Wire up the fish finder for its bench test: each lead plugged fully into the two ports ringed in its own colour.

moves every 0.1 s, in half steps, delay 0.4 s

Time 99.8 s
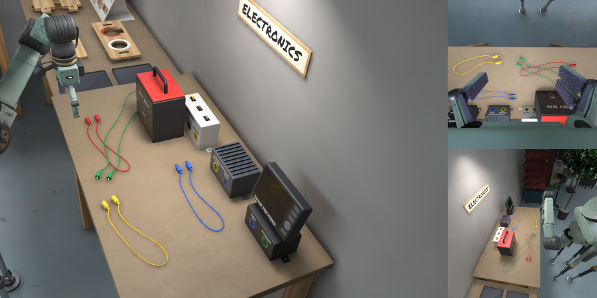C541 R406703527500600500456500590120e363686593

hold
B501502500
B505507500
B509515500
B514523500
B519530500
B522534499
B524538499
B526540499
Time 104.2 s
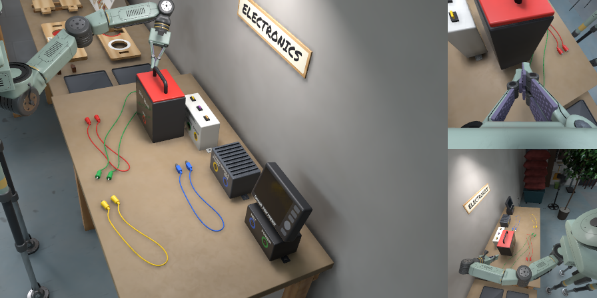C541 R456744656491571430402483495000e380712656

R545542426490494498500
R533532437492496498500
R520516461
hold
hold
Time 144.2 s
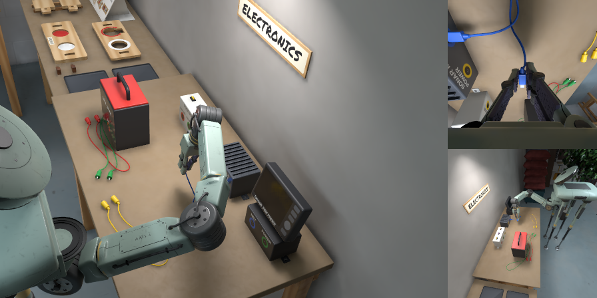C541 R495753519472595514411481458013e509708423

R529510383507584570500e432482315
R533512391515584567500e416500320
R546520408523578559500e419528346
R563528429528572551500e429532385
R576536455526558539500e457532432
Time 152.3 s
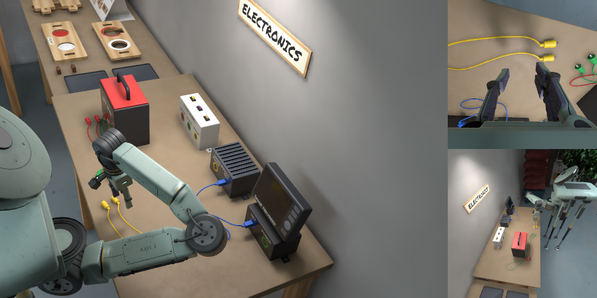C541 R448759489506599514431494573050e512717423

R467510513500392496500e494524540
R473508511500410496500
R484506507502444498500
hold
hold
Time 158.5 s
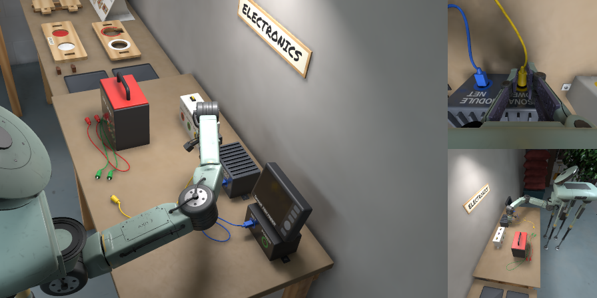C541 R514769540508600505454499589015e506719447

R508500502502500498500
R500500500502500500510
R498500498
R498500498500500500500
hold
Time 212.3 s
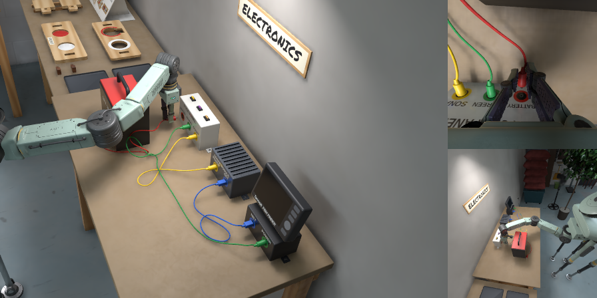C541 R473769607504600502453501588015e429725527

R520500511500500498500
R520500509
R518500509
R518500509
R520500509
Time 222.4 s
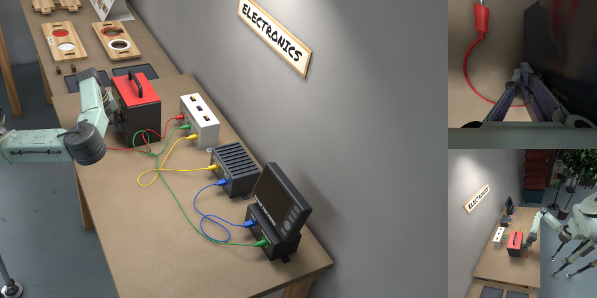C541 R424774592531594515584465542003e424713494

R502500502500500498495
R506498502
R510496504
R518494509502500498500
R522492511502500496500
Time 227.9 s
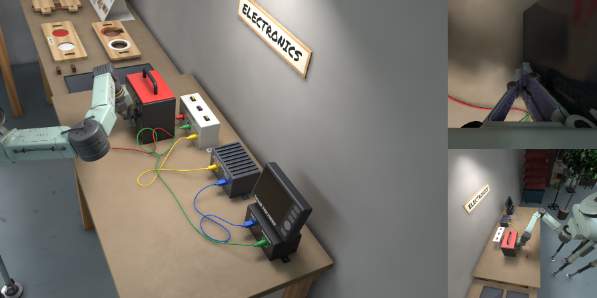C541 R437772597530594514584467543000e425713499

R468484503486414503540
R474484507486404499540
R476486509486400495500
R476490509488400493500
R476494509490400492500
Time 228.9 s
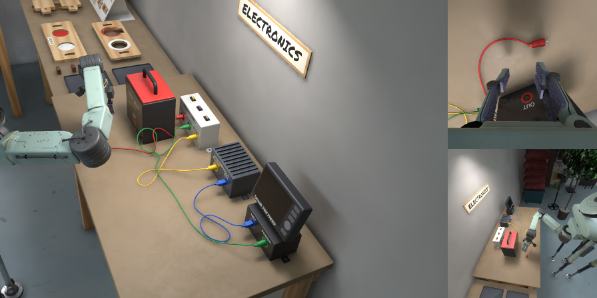C541 R414763594510598515484486598050e426718497

R478500509503398488500e510548504
R478502509504404490500
R480502507504418492500
R486502505504440492500
R492500504504466496500
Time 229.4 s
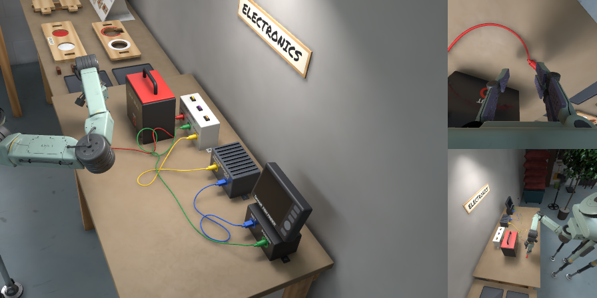C541 R409763596506598521413495549050e428726499

hold
hold
hold
R500520506498502500479
R499540514
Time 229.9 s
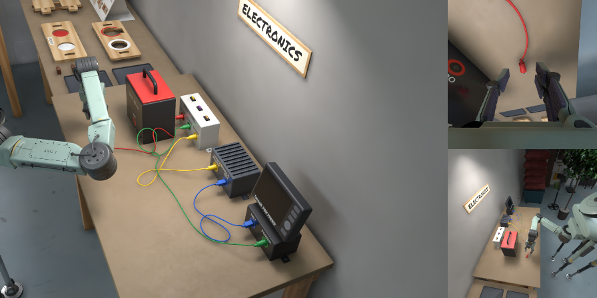C541 R405764597499597526400500496050e429734500

R497552518
R497552516
R499546514
R500536510
R500520504
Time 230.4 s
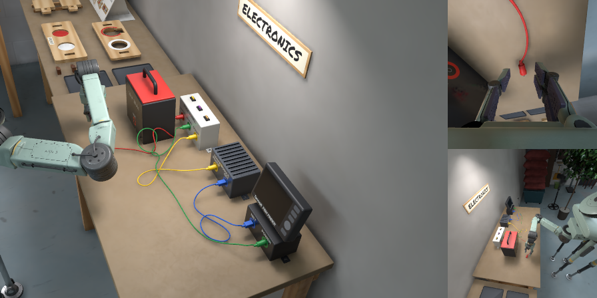C541 R405769599499597525400500497043e430736501

hold
R500502500
R500502500500500500471
hold
hold
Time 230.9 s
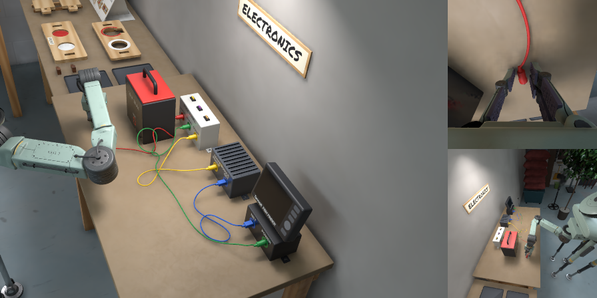C541 R404777601499597525400500497029e430741502

hold
hold
R500502500
hold
hold
hold
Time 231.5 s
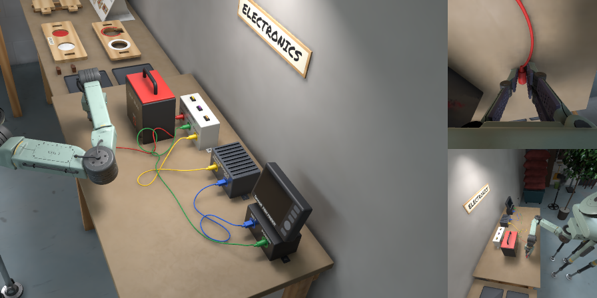C541 R404778602499597525400500497016e430741502

hold
R500474500
R500444498498502500500
R504424496500512500500
R510426490500526500500
R521446483500548500500
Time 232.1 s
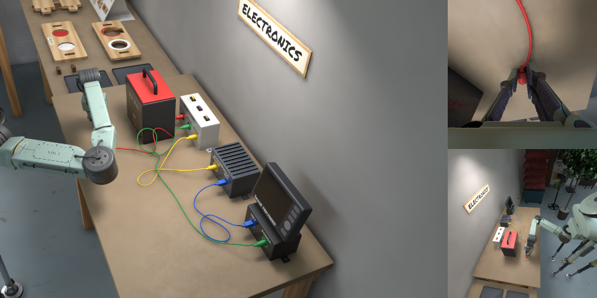C541 R404778601499597525400500497015e430741502

R529472473498568500500
R538490466498586500500
R542496462498594500500
R540498464498594500500
R537500470500584500500
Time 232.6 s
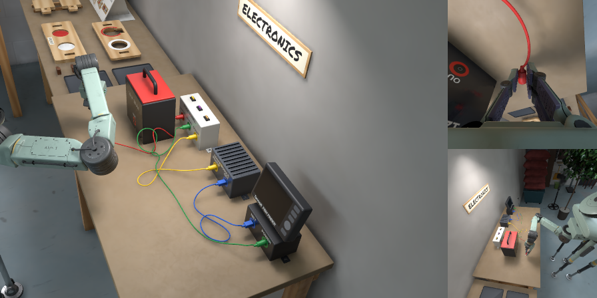C541 R406762600503597525401500514015e429730502

R543514484500564500500
R546530498500540500500
R544540510500520500500
R535538514500508500500
R520522509
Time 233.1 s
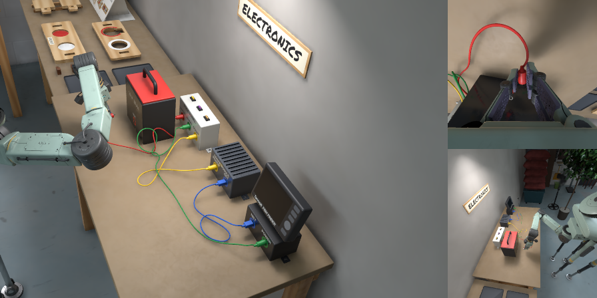C541 R416761591519597514440500580015e426719496

hold
R502500500
hold
hold
R512500505
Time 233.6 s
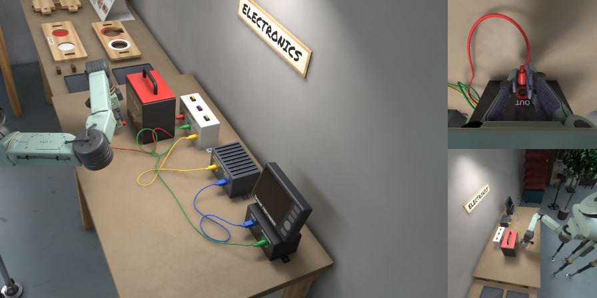C541 R426769592521597510456500590015e427721498

R525498513500498500500
R531498515
R525500513
R522500511
R520500511
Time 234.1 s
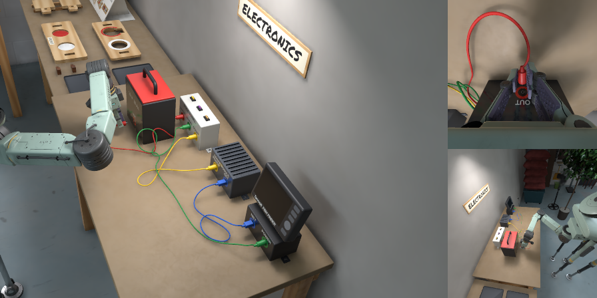C541 R427769593521597510456500590015e427721498

R518500509
R518500509
R520500509
R522500511
R520500509
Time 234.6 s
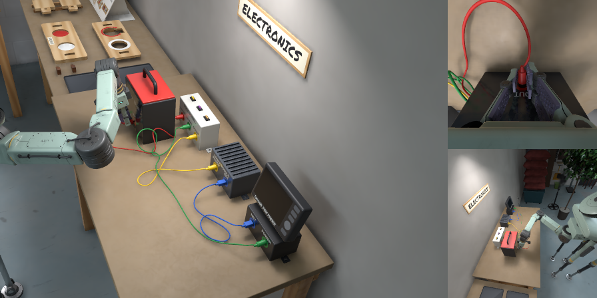C541 R433768596520597510455500589015e428722501

Re502508502
hold
hold
R508500504502500498500
R500500500500500500510
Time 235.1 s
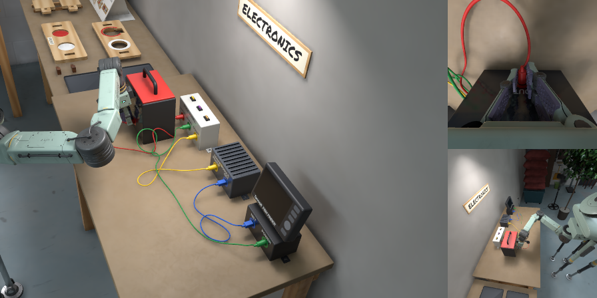C541 R434768597519598509455500589015e428722502

R498500498
hold
hold
R498496500
R492476498502500498500
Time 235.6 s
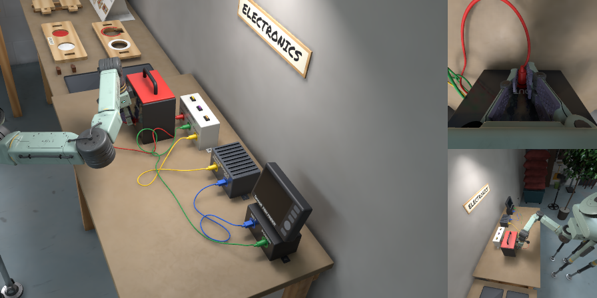C541 R434768597519598509455500589016e428723502

R484454493502502496500
R476430489502502496500
R471416485500500498534
R467408482
R465408482
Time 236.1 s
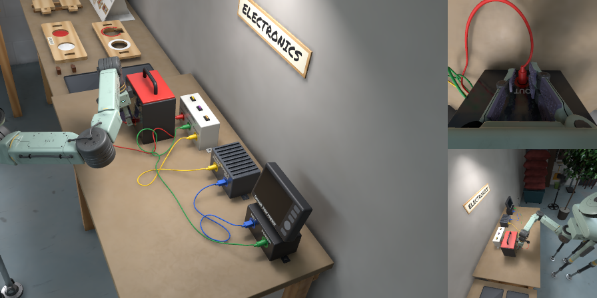C541 R434767596519598510455500589026e428722501

R471422487
R478444491
R488470495
hold
hold
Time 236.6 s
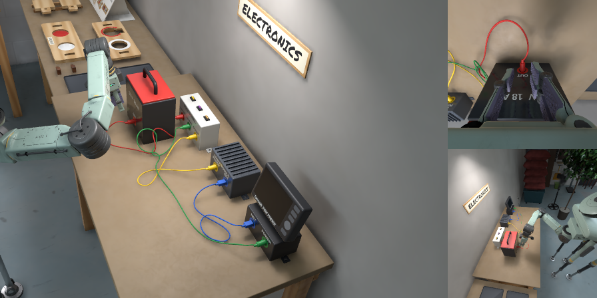C541 R426746593521597511455500589036e424711500

hold
hold
hold
hold
hold
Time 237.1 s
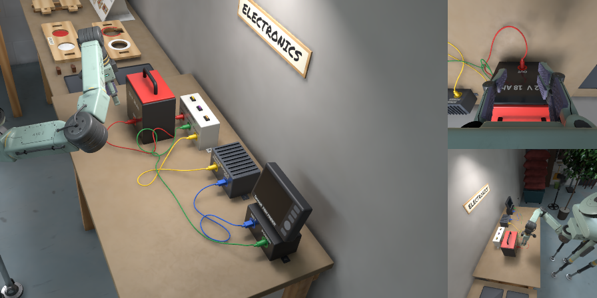C541 R423738591521597511455500589060e423707500

hold
hold
hold
hold
hold
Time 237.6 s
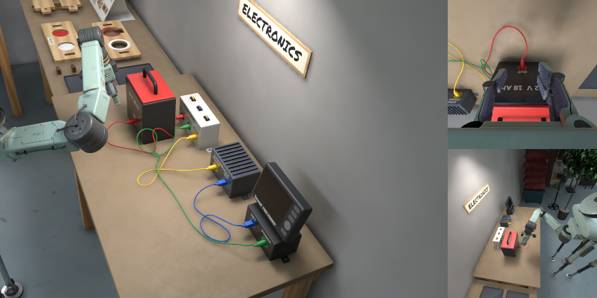C541 R423738591521597510455500589060e423707500

done
